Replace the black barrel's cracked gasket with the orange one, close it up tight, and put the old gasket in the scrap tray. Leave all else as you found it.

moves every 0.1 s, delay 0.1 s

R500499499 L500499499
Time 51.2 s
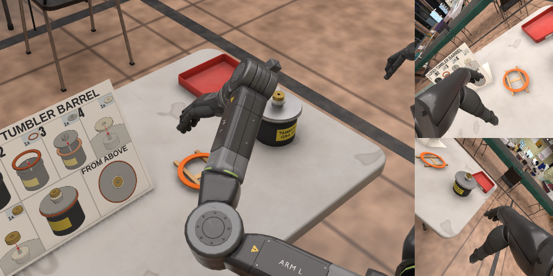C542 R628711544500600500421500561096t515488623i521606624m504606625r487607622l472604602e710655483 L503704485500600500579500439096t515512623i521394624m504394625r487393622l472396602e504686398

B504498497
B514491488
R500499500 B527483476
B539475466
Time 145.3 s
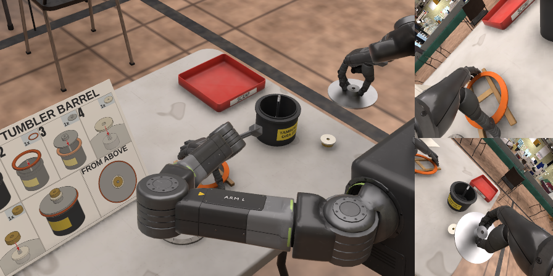C542 R596723554500600501422499563026t515524624i524565625m506565626r490543556l478542551e694683546 L499764517499600502554502416096t515532611i521380616m504379616r487383616l472390598e480696425

Rt501518495m500492496 Lt500493503m500500499r500498499
Lt500495503i500503502m500502501r501500500l499500500
Lt500497502i500504502
Lt500499501m500503502r500503501
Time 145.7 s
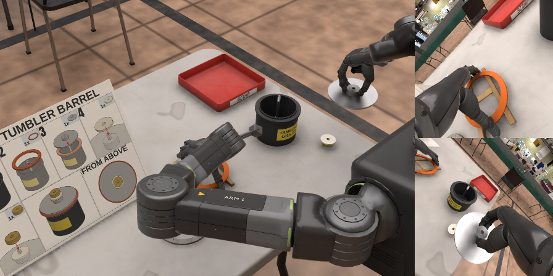C542 R596723554500600501422499563026t515524624i524565625m506565625r490543556l478542551e694683546 L499764517499600502554502416096t515529613i521379615m504378615r488381614l472388597e480696425

Lt501497501i500506503m500504502l500501500
L500498499t501497502i500507504m500505503e500496501
L500496499t501496502i500508504
L501488499500501500500
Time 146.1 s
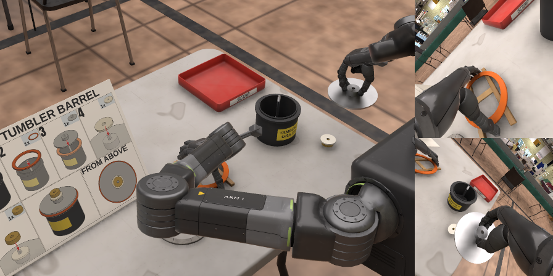C542 R596723554500600500422500563026t515524624i524565625m506565625r490543556l478542551e694683546 L499764517499600502554502416096t517527615i521380615m504379616r487382615l472391599e480695425

L502478501t498496502i500508504m500505502r500503501
L507466505500502500500
L515460510500505500500
L522456517500508500500e505476516
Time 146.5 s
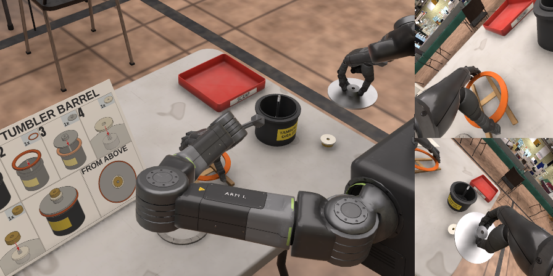C542 R596723554500600501422499563026t515524624i524565625m506565625r490543556l478542551e694683546 L502753519499600502551502414096t517526615i521380615m504379617r487382614l473392599e480690426

L528457522500510500500t497498501i500509504r501503502e508474523
L531458525500511500500
L534462526500511500500
L536467528500511500500t497499500r501506502
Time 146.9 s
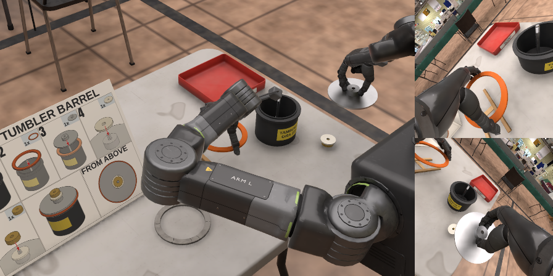C542 R596723554500600500422500563026t515524624i524565625m506565625r490543556l478542551e694683546 L514736529499600501538502407096t516526616i521380616m504378617r487382615l473392599e484681436

L539475530501511500500e517487534
L542482532501511500500e521490538
L544487534501510500500e524493540
L544491534500507500500e527497541
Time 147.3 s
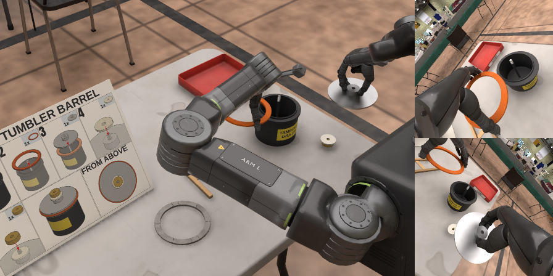C542 R596723554500600501422499563026t515524624i524565625m506565625r490543556l478542551e694683546 L531729542499600502523502403096t516527615i521380616m504379617r487383615l473392599e492676451

L544495535500504500500e531499542
L540500532501502500500e531502538
L534506526e528506532
L523513517e520508522
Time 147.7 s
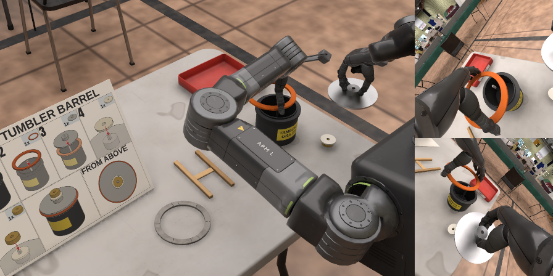C542 R596723554500600500422500563026t515524624i524565625m506565625r490543556l478542551e694683546 L547729555499600501519501402096t516527615i521381616m504379617r487383615l472391599e504677466

L512518508t498498500i499509504m501505501r501505502
L504519502
L501515500
L501509499
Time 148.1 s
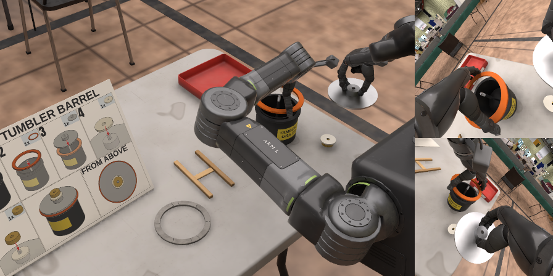C542 R596723554500600501422500563026t515524624i524565625m506565625r490543556l478542551e694683546 L550736558500600502519502402096t516526614i521381616m505379617r487383615l472391599e507681469

hold
hold
hold
L499502499500500499500
L500505499500500498500
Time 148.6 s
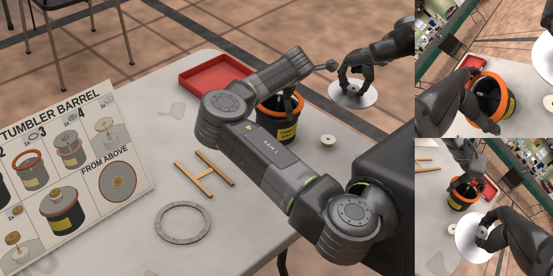C542 R596723554500600501422499563026t515524624i524565625m506565625r490543556l478542551e694683546 L551737558500600502519502402096t516526614i521381616m505379617r487383615l472391599e507682469

L500509498500500497500
L500510498
L500509498501500498500
L500505499
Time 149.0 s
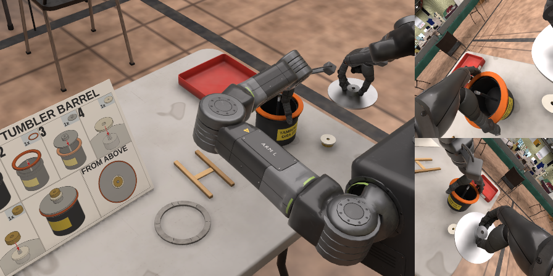C542 R596723554500600500422500563026t515524624i524565625m506565625r490543556l478542551e694683546 L551741558503600502519501402096t516526614i521381616m505379617r487383615l472391599e506685469

hold
Li500507503m500504501r500504502l500498499
Lt499500500i500502501m500501500r500501501l500499500
L500498499t500501500i500499500m500499500r500499500
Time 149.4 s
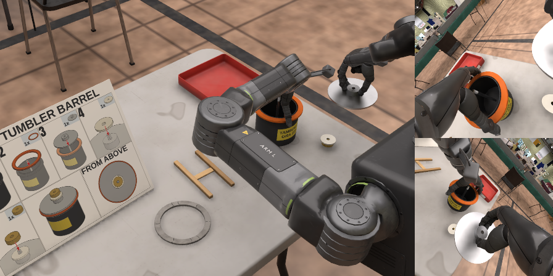C542 R596723554500600501422499563026t515524624i524565625m506565625r490543556l478542551e694683546 L551742558503600503519502402096t516526614i521380616m504379616r487382615l472390598e505686469

Lt500502499i500499499m500499499r500499499l500499500
Lt500502498i500499498m500498498r500499498l500498498
Lt500503498i500498498m500498498r500498498l500497497
Lt500505494i500493494m500495495r500493494l500494495
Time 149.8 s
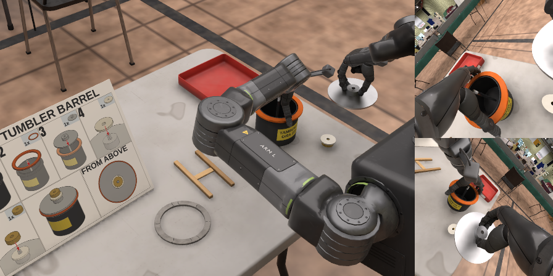C542 R596723554500600500422500563026t515524624i524565625m506565625r490543556l478542551e694683546 L551742558504600503519502402096t516529613i522378614m504376614r487380613l473389597e505686469

Lt500505495r500492494l499491492
Lt499503497i500496497r500493495l498490490
L500496498l498492492
Ri498490497m500493497 L500492498
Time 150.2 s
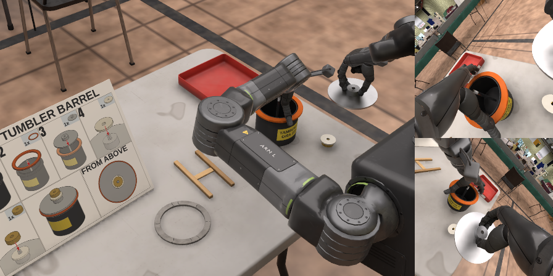C542 R596723554500600500422500563026t515524624i524565625m506565625r490543556l478542551e694683546 L551742558504600503519502402096t515534608i522372609m504372610r487372607l470378587e505685469

L500485498
L500477499e503484500
R498498499 L498471498e502482499
R495498499 L496470495
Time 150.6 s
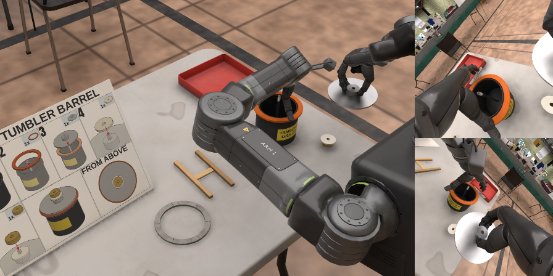C542 R596723554500600501422499563026t515524624i524565625m507565625r490543556l478542551e694683546 L551734558503600503519502402096t515534608i522372609m504372610r487372607l470376585e506680468

R486498500 L488476488t500494505i499508506m500505505r500507505l502505506
R473497500 L479483481499500501500t500489509i499513510m500511509r500512509l502510510
R460497501500500501500 L470491473t500488508i500514510m500512509r500513509l502511510
R451496502 L465498467500500501500t500492505i500514509m500513508r500512508l501511509e474497468
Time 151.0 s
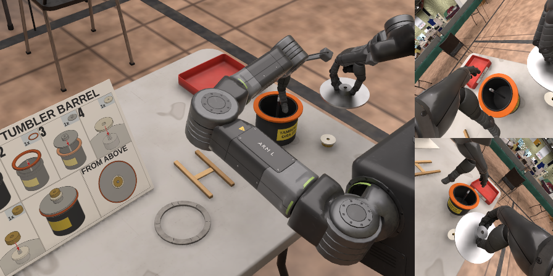C542 R587723555500600500422500563026t515524624i524565625m507565625r490543556l478542551e684677552 L543727551502600502519502402096t515525616i521383618m504382618r487382615l472385594e500677461

R446496503e447474518 L461501464500500501500t500495502i500514507m500512507r500512507l500510508
R444496502500500501500e443475514 L461501463t500498502i500515505m500512505r500512505l500511508
R445496502 L462501464499500501500t500497502i500514503m500512503r500512502l500509506
R447497502501500502500 L464502466t500496503i500509501m500511501r500511500l500509505
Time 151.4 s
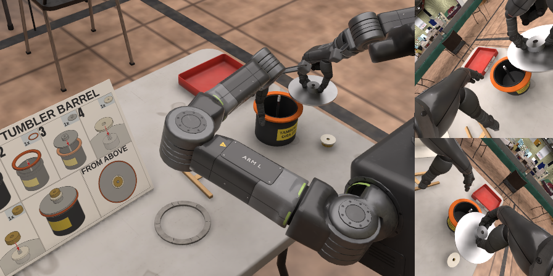C542 R564722557499600500422499563026t515524624i524565625m507565625r490543556l478542551e662667558 L527728537501600502519502402096t515519619i521402626m505397625r487397622l472398604e488677445

R455500502 L471502472499500501500t500492504i500510500m499512500r500511500l500509504
R465504502 L479500479t500489504i500510499m499512500r500512500l501510504
R479506501500500501500 L489499488500500501500t500486503i500509499m500512500r500511500l501509503
R491506501 L495499495t500489502i500503500m500505500r500505500
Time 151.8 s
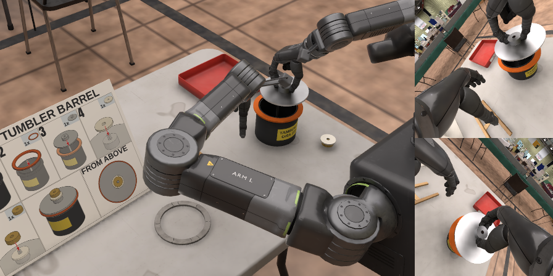C542 R549724558498600500422498563026t515524624i524565625m507565625r490543556l478542551e647666559 L518729529500600502520502402079t515508624i521414625m504412625r487412622l473410609e484679434

R498504500 L500499498t500490500i500501500m500504500r500503500
Lt500489500l500501500
R501499499 Lt500490500i500501500
Lt500498500i500503500m500502500
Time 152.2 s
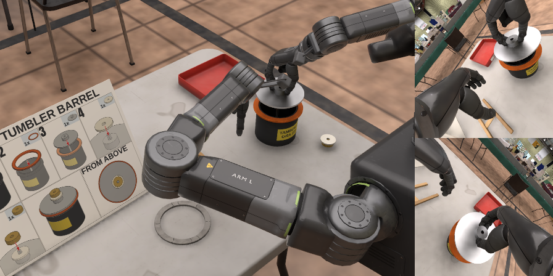C542 R549725558497600500422498563026t515524624i524565625m507565625r490543556l478542551e647667560 L518729528500600502520502402064t515494625i521415625m504415625r487415622l473413609e484679434

Lt500499500i500501500m501500500
Lt500499500m500501500
R500500499499500500500 Lt500493500i500502500m500501500
R500501499 Lt500500499i500499500m499500500
R500502500498500500500 Lt500499500m500499500
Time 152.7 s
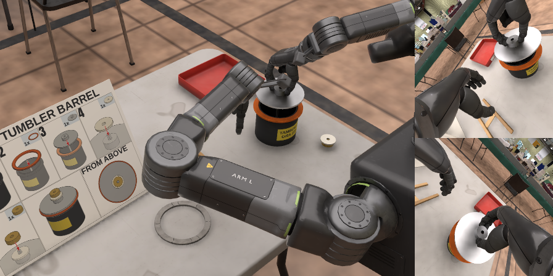C542 R549726558497600499422498562026t515524624i524565625m507565625r490543556l478542551e647668560 L518729528500600502520502402058t515490624i521418625m504417626r487415622l473413609e484679434

R500502500
R500502500
R500502499
R500501499
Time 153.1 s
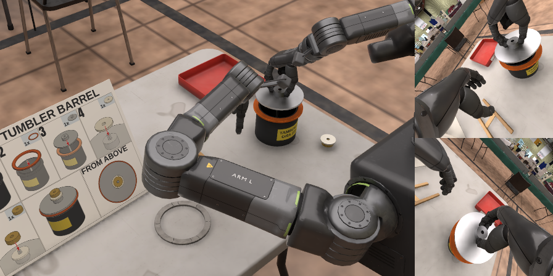C542 R549727558497600498422499563026t515524624i524565625m507565625r490543556l478542551e647669560 L518729528500600502520502402060t515491625i521416625m504416625r487415622l473413609e484679434

R501501498
R501502499
R501503499
R500504499e499499500
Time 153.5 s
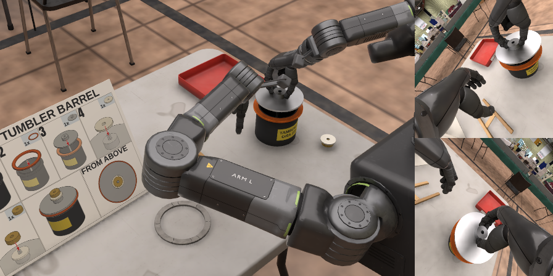C542 R549729558497600498422499563026t515524624i524565625m507565625r490543556l478542551e646669560 L518729528500600502520502402060t515491625i521416625m504416625r487415622l473413609e484679434

R500504499
R500504499500500500500
R500504499
R500504499
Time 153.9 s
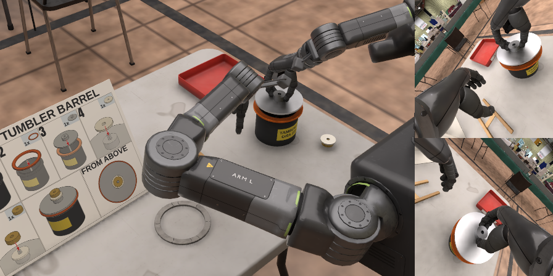C542 R549731558497600498422499563026t515524624i524565625m507565625r490543556l478542551e646669560 L518729528500600502520502402060t515491625i521416625m504416625r487415622l473413609e484679434

R500504499
R501504499
R501504499
R501504499
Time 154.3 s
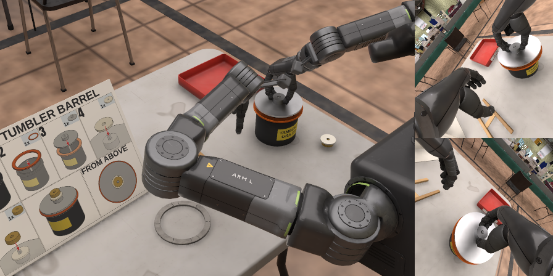C542 R549734558497600498422499563026t515524624i524565625m507565625r490543556l478542551e646671561 L518729528500600502520502402060t515491625i521416625m504416625r487415622l473413609e484679434

R500504499
R500503499
R500502499
hold
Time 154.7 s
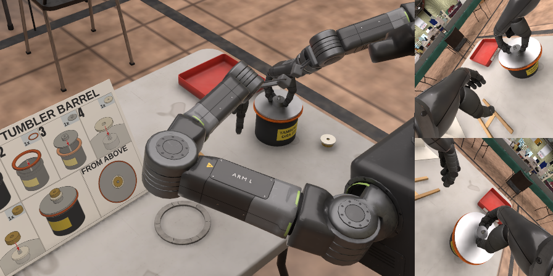C542 R549736558497600498422499563026t515524624i524565625m507565625r490543556l478542551e645672561 L518729528500600502520502402060t515491625i521416625m504416625r487415622l473413609e484679434

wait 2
Rt501509498i499495499m500497499
Rt500499500i500499500m500499500
Ri500501500m500501500
Rt500499500i500502500m500502500
Rt500499500i500502500m500503500
Rt500498500i500503500m500503500
Rt500493500i500509500m500508500r500498503l500499503
